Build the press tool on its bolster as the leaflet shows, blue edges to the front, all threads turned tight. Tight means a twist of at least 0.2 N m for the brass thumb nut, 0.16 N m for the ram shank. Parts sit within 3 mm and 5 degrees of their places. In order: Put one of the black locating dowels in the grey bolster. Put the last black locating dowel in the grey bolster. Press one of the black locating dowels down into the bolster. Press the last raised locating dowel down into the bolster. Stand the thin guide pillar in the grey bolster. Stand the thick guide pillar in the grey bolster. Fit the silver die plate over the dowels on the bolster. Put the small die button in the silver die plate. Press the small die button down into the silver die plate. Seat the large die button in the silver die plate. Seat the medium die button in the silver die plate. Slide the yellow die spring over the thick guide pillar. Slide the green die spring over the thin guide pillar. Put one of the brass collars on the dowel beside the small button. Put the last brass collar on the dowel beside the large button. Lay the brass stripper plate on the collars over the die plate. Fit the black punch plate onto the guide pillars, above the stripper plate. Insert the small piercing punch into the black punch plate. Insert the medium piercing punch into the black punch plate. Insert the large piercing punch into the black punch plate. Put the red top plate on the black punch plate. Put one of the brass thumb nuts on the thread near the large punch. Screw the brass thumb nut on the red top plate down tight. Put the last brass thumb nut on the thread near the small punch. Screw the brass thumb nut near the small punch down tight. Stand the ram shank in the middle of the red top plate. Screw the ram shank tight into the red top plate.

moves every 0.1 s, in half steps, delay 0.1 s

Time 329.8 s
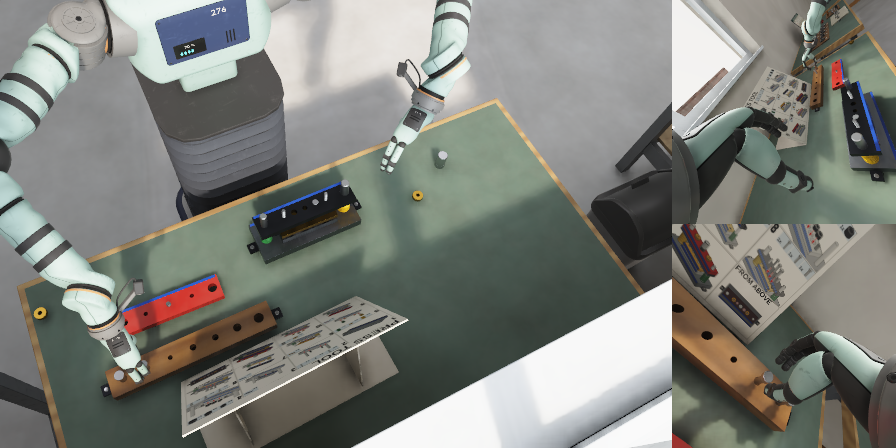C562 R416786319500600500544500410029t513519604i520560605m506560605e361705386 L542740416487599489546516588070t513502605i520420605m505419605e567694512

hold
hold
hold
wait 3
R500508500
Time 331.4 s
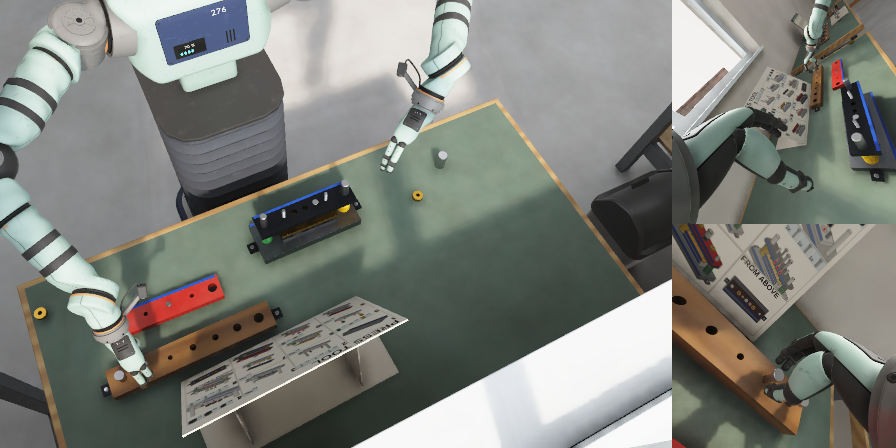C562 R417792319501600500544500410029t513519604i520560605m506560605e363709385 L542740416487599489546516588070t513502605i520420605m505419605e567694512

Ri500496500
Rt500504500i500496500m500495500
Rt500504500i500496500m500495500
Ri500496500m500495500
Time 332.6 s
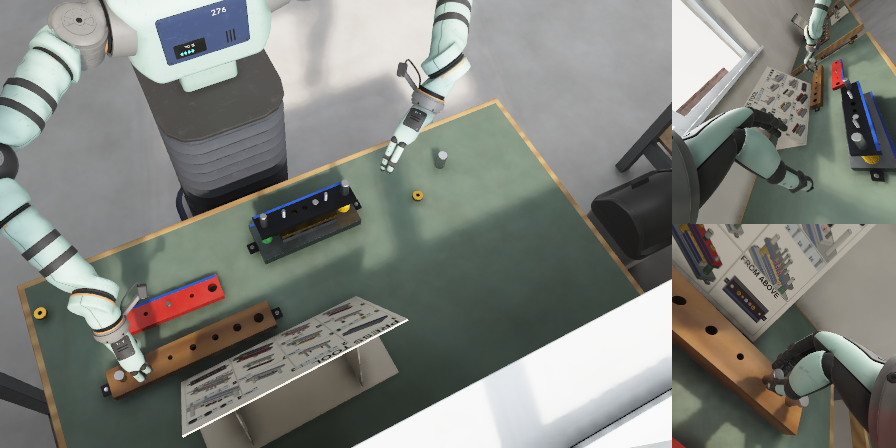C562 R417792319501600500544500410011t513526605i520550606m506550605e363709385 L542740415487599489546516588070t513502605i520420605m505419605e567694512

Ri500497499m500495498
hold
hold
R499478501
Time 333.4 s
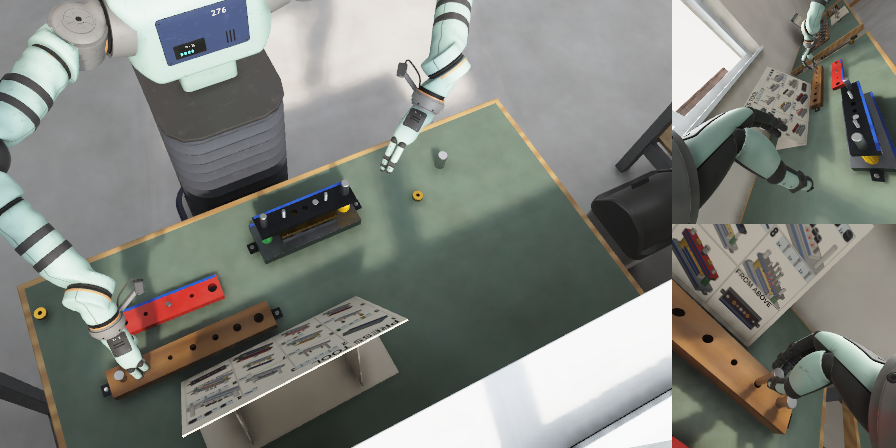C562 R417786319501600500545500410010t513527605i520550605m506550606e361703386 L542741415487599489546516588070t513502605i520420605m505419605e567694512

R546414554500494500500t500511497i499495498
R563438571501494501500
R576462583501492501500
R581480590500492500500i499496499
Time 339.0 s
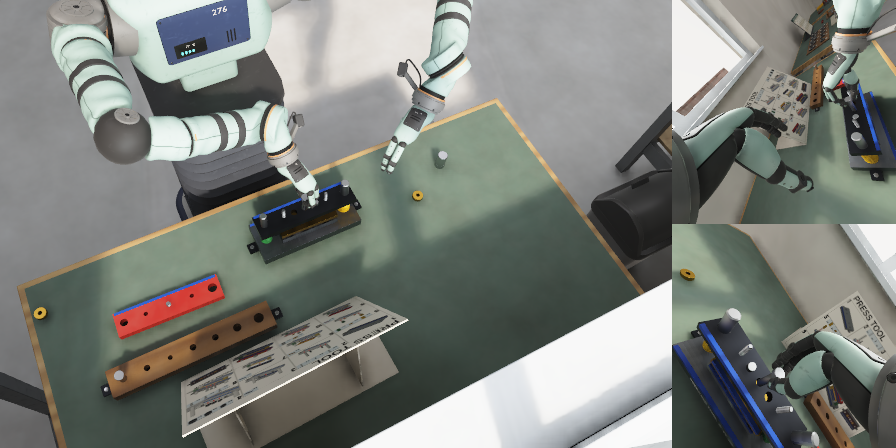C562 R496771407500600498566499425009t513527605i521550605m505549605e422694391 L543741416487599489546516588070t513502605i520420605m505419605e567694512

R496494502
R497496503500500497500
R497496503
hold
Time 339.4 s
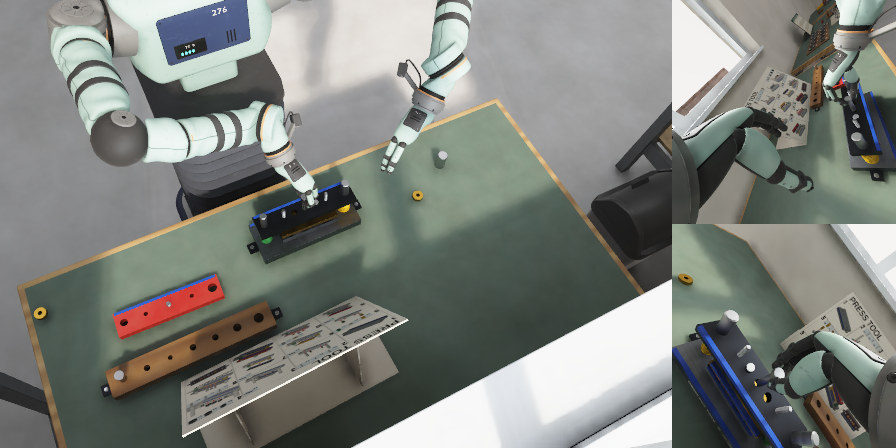C562 R496770407503600498566496425009t513527605i521550605m505549605e421695390 L543741416487599489546516588070t513502605i520420605m505419605e567694512

hold
hold
R497496500503500500500t501511497i498496498
R499494499506500500500
hold
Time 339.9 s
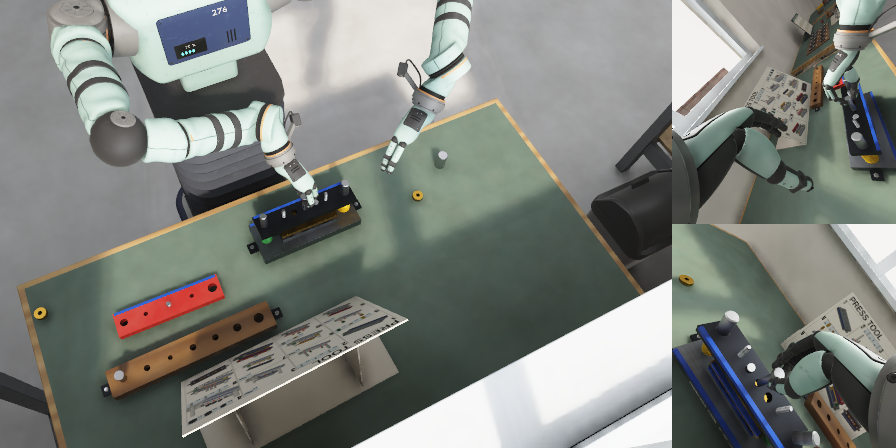C562 R496770407504600499566497425009t513527605i520550605m505549605e421695390 L543741416487599489546516588070t513502605i520420605m505419605e567694512

hold
R497500503
R497504503
R497504500
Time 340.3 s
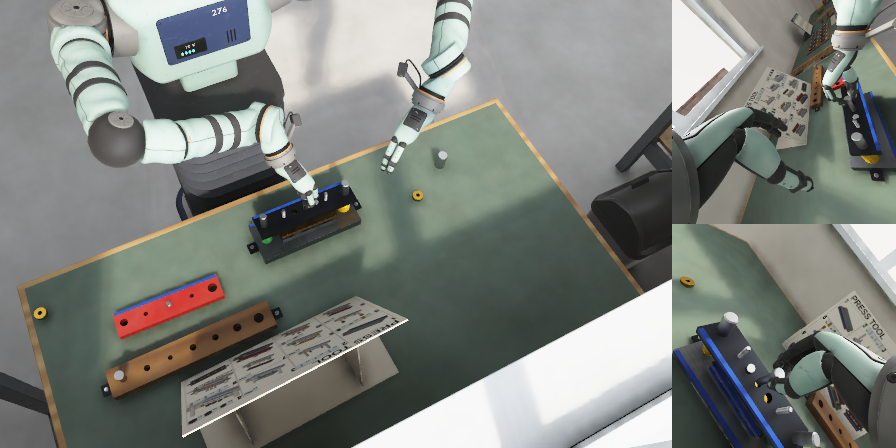C562 R496770407504600500566498425010t513527605i519550605m505549605e420695390 L543741416487599489546516588070t513502605i520420605m505419605e567694512

R497504500
hold
hold
hold
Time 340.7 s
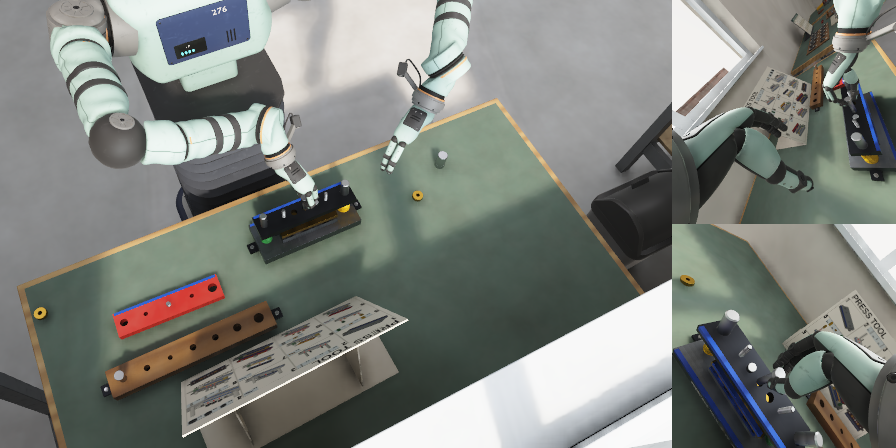C562 R496771406504600500566498425009t513527605i519550605m505549605e420696390 L542740416487599489546516588070t513502605i520420605m505419605e567694512

hold
hold
R497496503500500503500
R497492503499500507500t501507498i500495499m500497500e512486508
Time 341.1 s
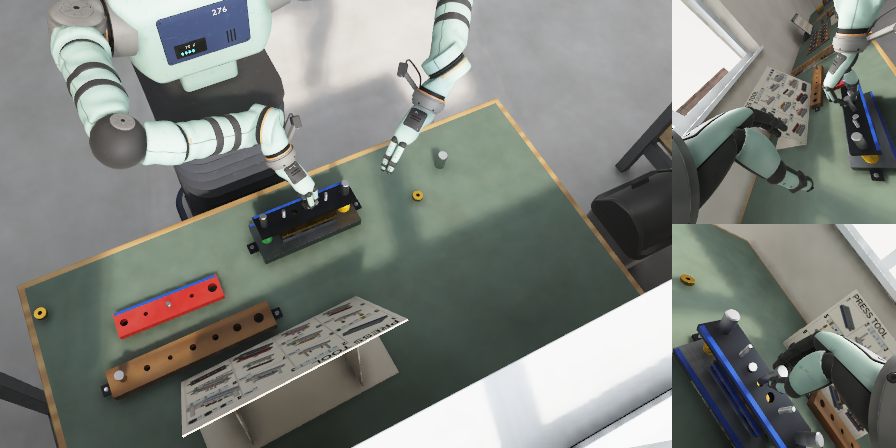C562 R496771406504600500566498425004t513531604i519549604m505546604e420696390 L543741416487599489546516588070t513502605i520420605m505419605e567695512

R499492501499500507500e513484509
R499494501499500507500m500497499
Rt500508498m500497499
R497496500
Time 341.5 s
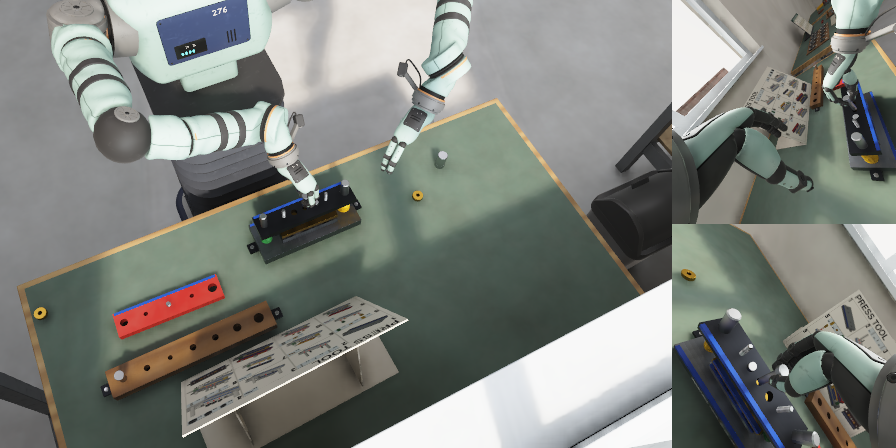C562 R497771407498600500566501425003t513531604i520548605m505545604e423693392 L543741416487599489546516588070t513502605i520420605m505419605e567695512

hold
Ri499494498m500496498
hold
hold
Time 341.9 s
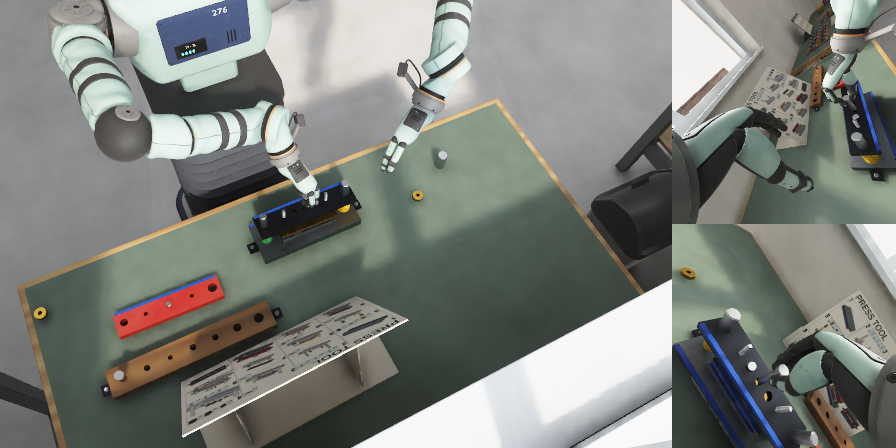C562 R497771406498600500566501425003t513531604i520548605m505545604e423693392 L543741416487599489546516588070t513502605i520420605m505419605e567695512

R493498502493500493500
R490498502485500487500t501509497m499496498
R493496502
R496496502497500497500
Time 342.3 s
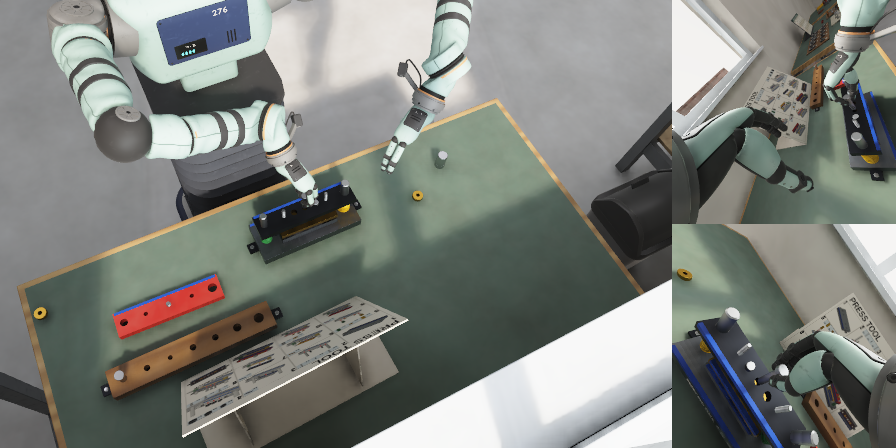C562 R496771406503600494566494425003t513531604i520548605m506545604e423693391 L543741416487599489546516588070t513502605i520420605m505419605e567695512

R499502501
R499510501
R497512500
R497510500
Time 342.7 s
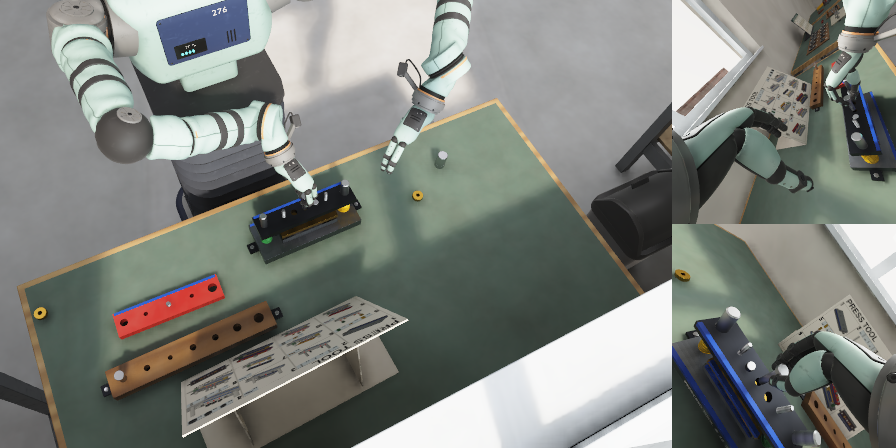C562 R496772407503600493566492425002t513531604i520548605m505544604e423695391 L543741416487599489546516588070t513502605i520420605m505419605e567695512

hold
R496502502
hold
hold
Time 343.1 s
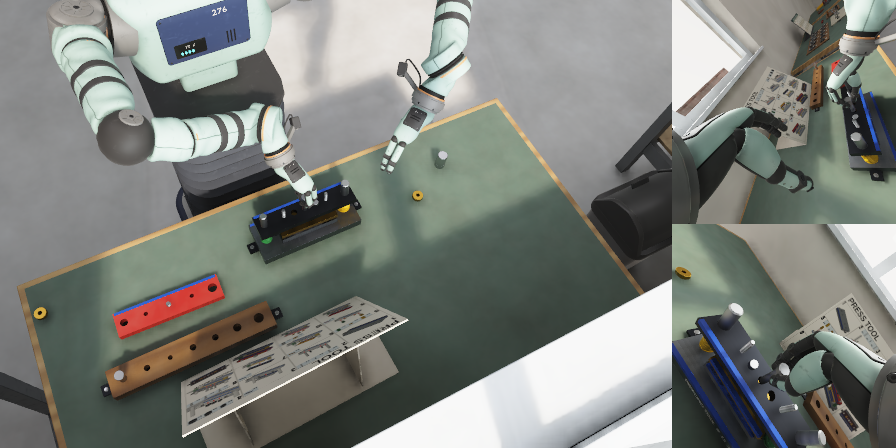C562 R496773407504600493566492425001t513532604i520548605m505542603e423696391 L542740416487599489546516588070t513502605i520420605m505419605e567695512

hold
R497496500504500498500
R497494500508500497500i498493498m500500501
R496494499508500497500
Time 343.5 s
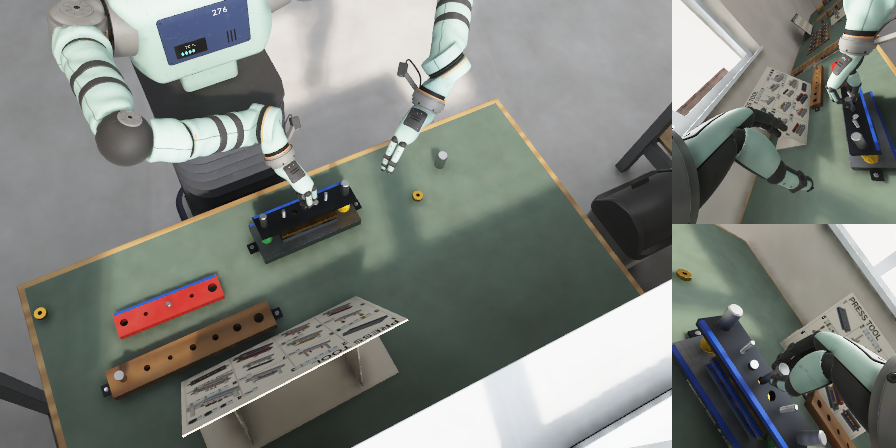C562 R496773407504600495566493425001t513532604i520548605m505542603e423696391 L543741416487599489546516588070t513502605i520420605m505419605e567695512

R496494499507500498500
R497494500504500498500m500499499
hold
R497496503
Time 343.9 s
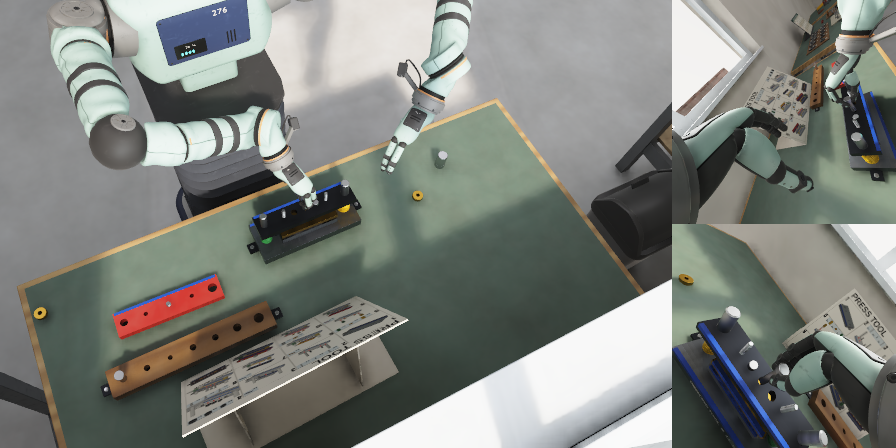C562 R496773406506600499566496425001t513532604i520548605m505542603e420696390 L543741416487599489546516588070t513502605i520420605m505419605e567695512

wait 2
R499496501
hold
R497496503
hold
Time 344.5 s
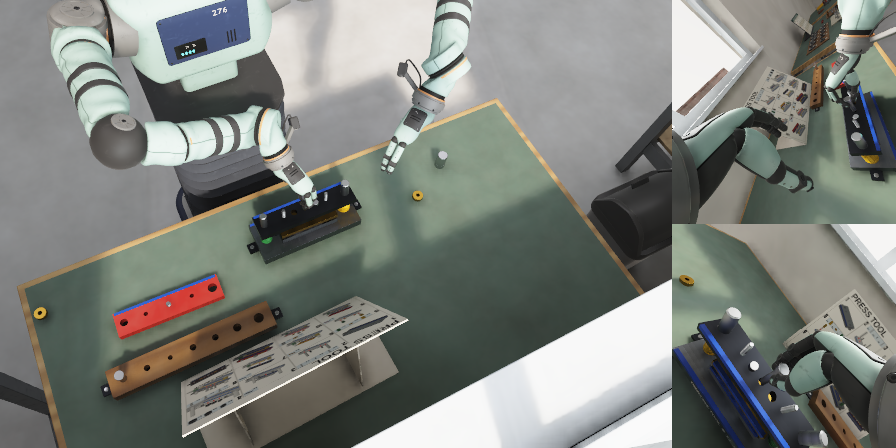C562 R496772407506600499566496425001t513532604i520548605m505542603e420696390 L543741416487599489546516588070t513502605i520420605m505419605e567695512

hold
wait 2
R499500501
R499502501
R497504500
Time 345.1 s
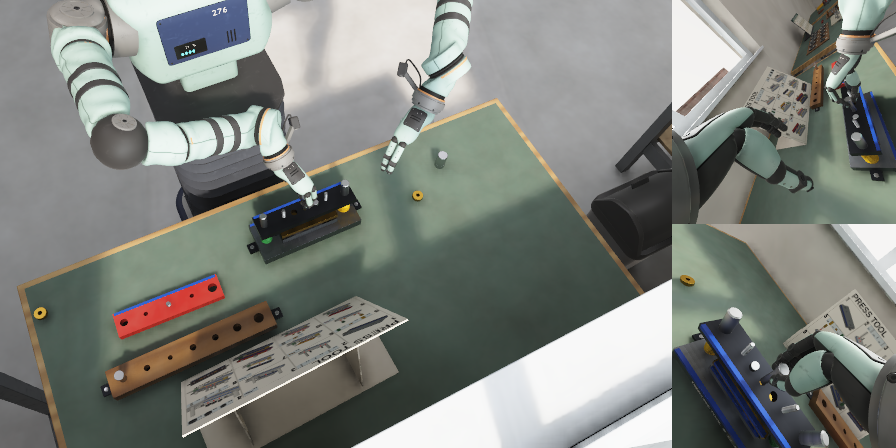C562 R496773407506600499566496425001t513532604i520548605m505542603e421696390 L543741416487599489546516588070t513502605i520420605m505419605e567695512

R496504502
hold
hold
Ri498492497
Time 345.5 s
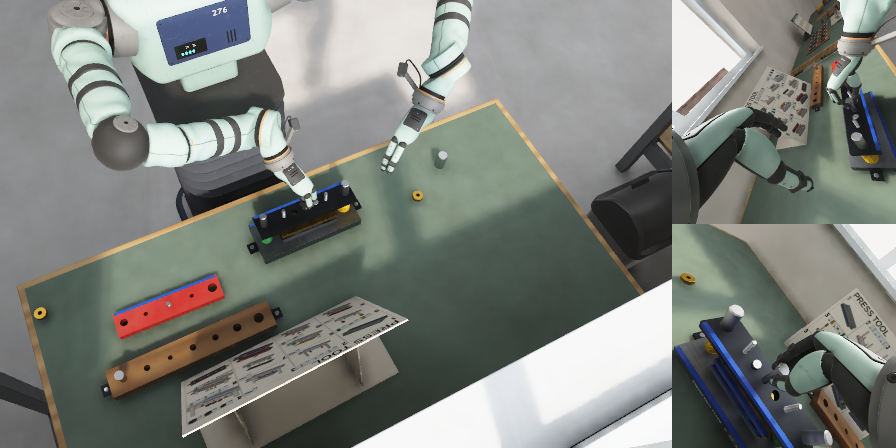C562 R496774407506600499566496425001t513532604i520548605m505542603e421697390 L543741416487599489546516588070t513502605i520420605m505419605e567695512

hold
hold
R496504499503500497500
R494510498505500494500
R496516499
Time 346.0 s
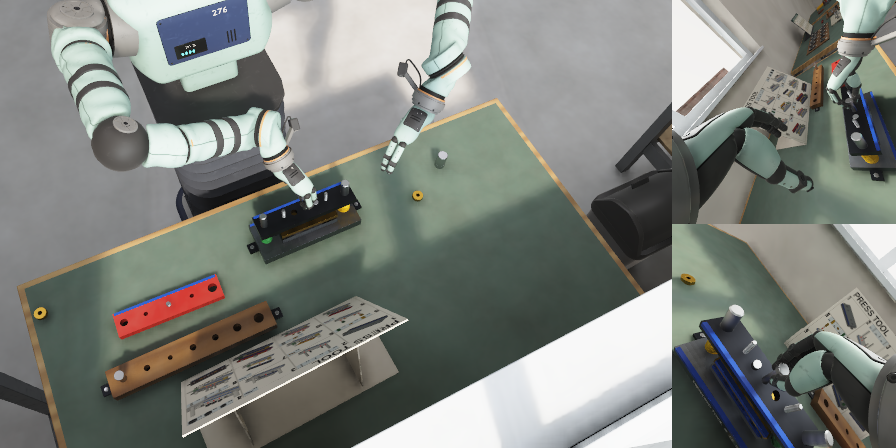C562 R496775407507600500566496425001t513532604i520549605m505542603e420698390 L543741416487599489546516588070t513502605i520420605m505419605e567695512

R497520500
R497518500
R499512501
hold
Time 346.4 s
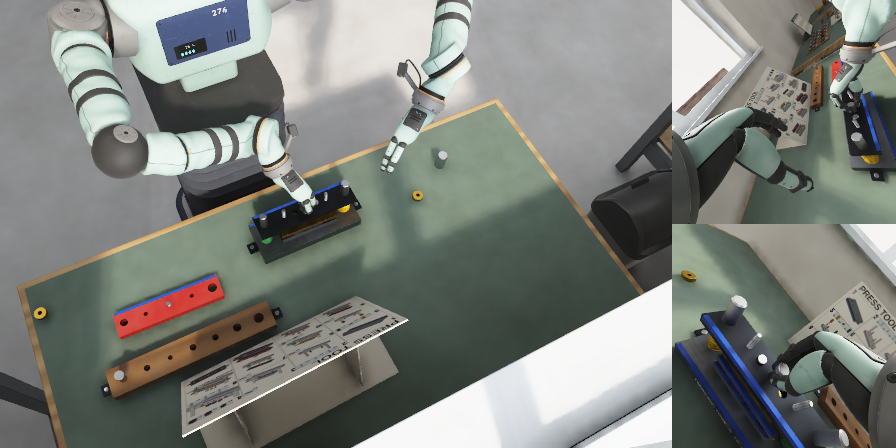C562 R496779406508600502566496425001t513532604i520549605m505542603e419702389 L542741416487599489546516588070t513502605i520420605m505419605e567695512

R499498499
R497498497
R497498497i499491497m500500501
hold
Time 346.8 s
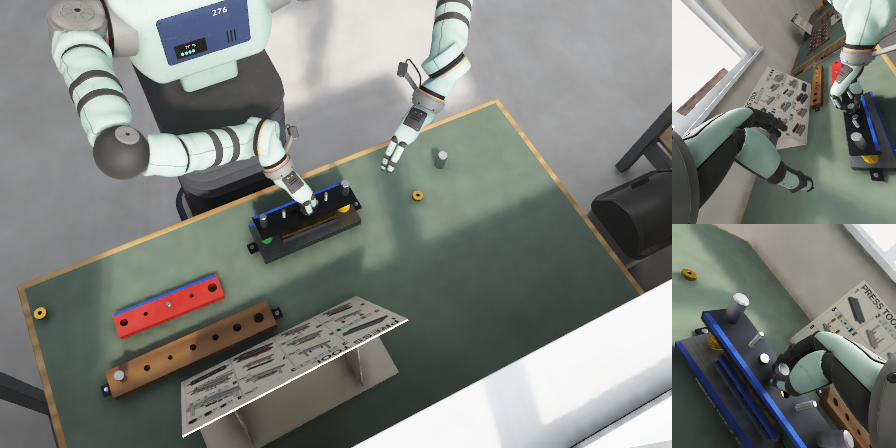C562 R496780406508600502566496425001t513531604i520548605m505542603e420703389 L543740416487599489546516588070t513502605i520420605m505419605e567695512

hold
R499498499
hold
hold
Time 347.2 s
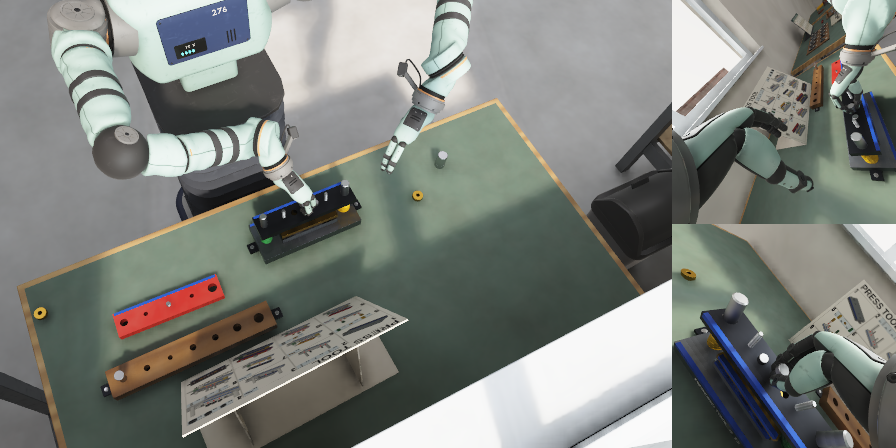C562 R496780406508600502566496425001t513531604i520547605m505542604e420703389 L543741416487599489546516588070t513502605i520420605m505419605e567695512

R500498497
hold
hold
hold
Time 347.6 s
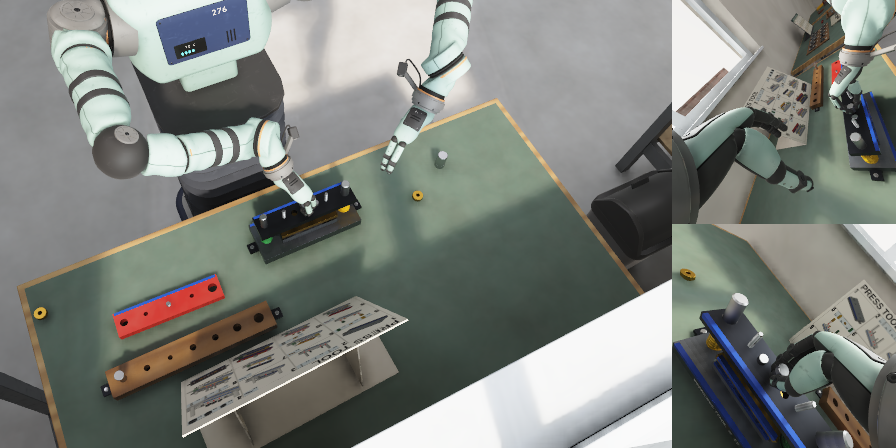C562 R496780406508600502566496425001t513530604i520547605m505542604e420703389 L542740416487599489546516588070t513502605i520420605m505419605e567695512

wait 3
Rt501504499i499496499
R497498500t500501500i500499500
Rt500499500i500501500m500501500
Rt500499500i500502500m500502500
Rt500498500i500502500m500503500
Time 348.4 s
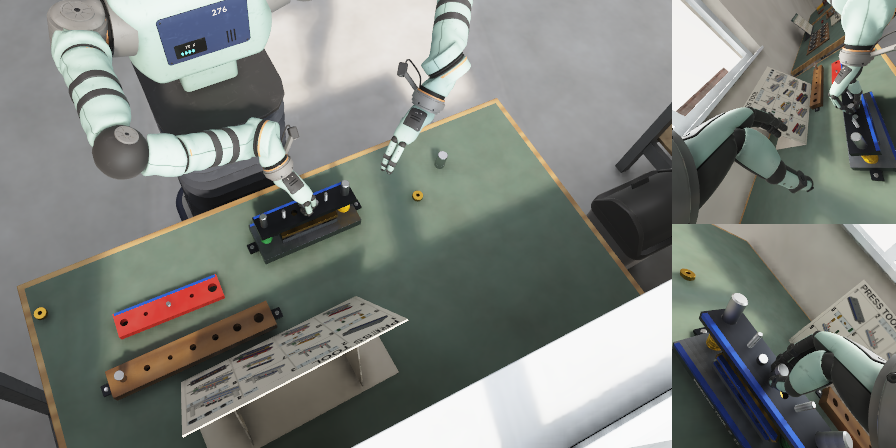C562 R496780406508600502566496425003t513529604i521548606m505542604e419703389 L543741416487599489546516588070t513502605i520420605m505419605e567695512

R496498502t500497499i500503499m500504500
Rt500491500i500508500m500512501
Rt499487500i500510500m500514501
Rt499487500i499507500
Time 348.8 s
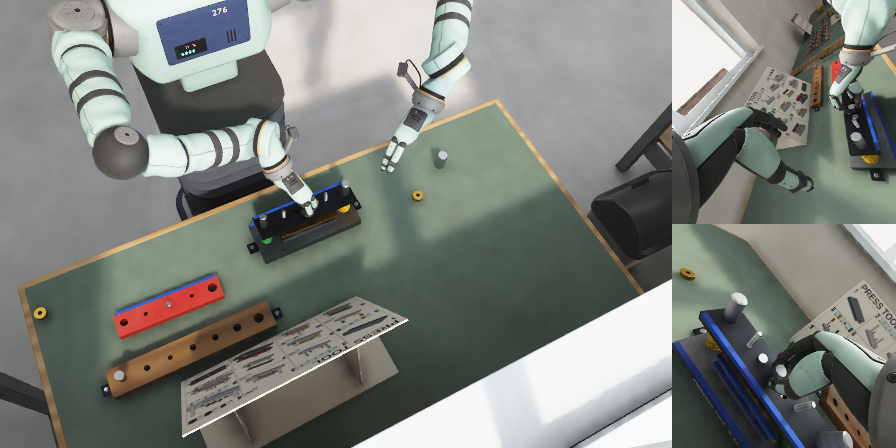C562 R496780406508600502566496425008t513527604i521551605m505546604e419703389 L543741416487599489546516588070t513502605i520420605m505419605e567695512

Rt499489500
Rt500493500m501503501
hold
hold
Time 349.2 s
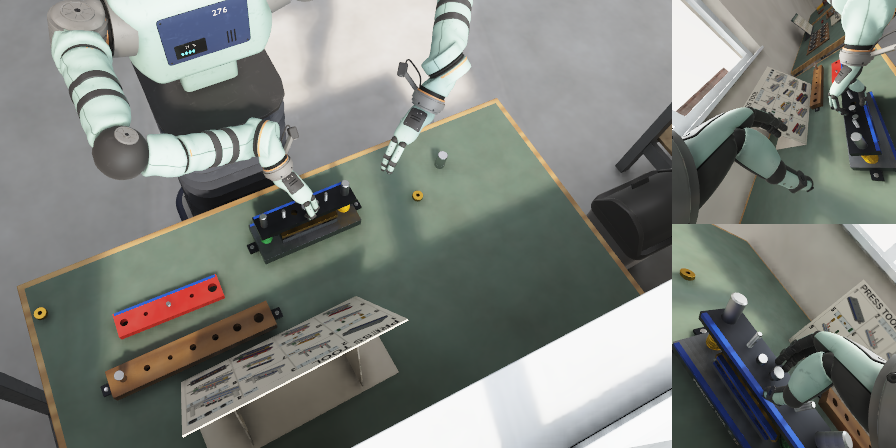C562 R496780406508600502566496425032t512514604i520559605m505559605e419703389 L543741416487599489546516588070t513502605i520420605m505419605e567695512

Rt500499500
Rt500501500
Rt500505500
hold
Rt500505500
Rt501503500i500498500m500498499
Rt501507499i500496499m500496498
Rt501510498i500495499m499495498
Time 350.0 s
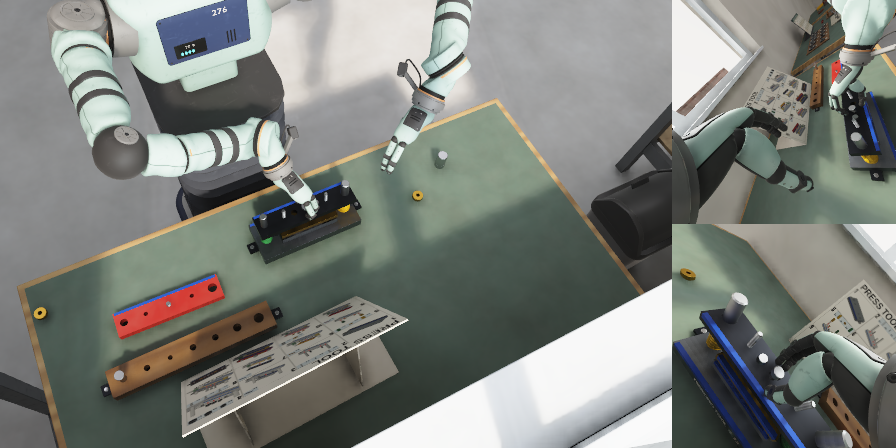C562 R496780406508600502566496425030t512517604i520559605m506560606e419703389 L543741416487599489546516588070t513502605i520420605m505419605e567695512

Rt500501501i500502501m500502501
Ri500504501
hold
R499494504498496509500t500496501m500501500
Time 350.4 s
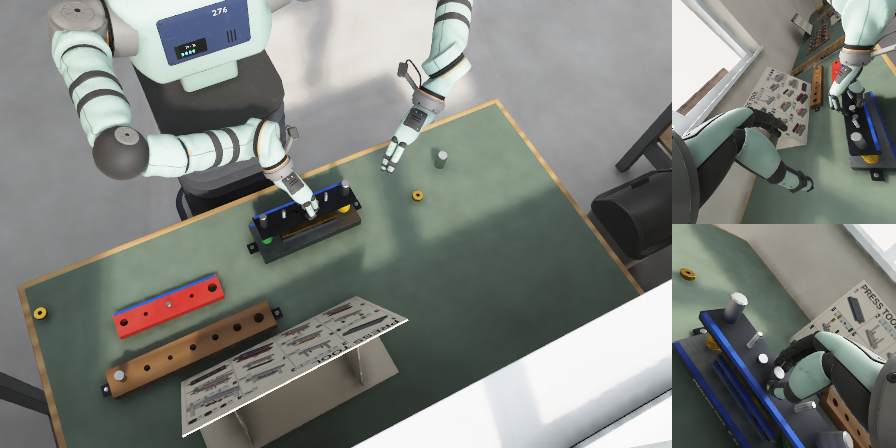C562 R496780406508600502566496425023t513522604i520558605m505559605e419703389 L543741416487599489546516588070t513502605i520420605m505419605e567695512

R502490507497492516500t500496500
R502490504498494511500t500498500
hold
Rt500501500
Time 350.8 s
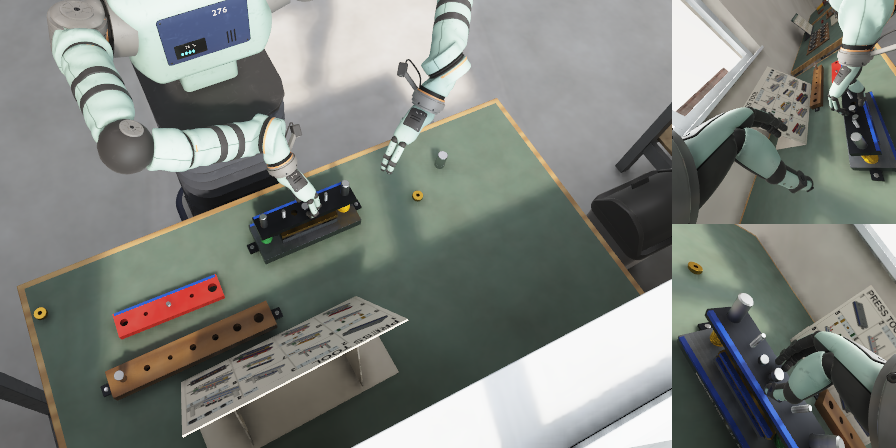C562 R497779406500600500569500427028t513518605i520560605m505559605e422700390 L543741416487599489546516588070t513502605i520420605m505419605e567695512

hold
hold
hold
Rt500503500i500497500m500497500
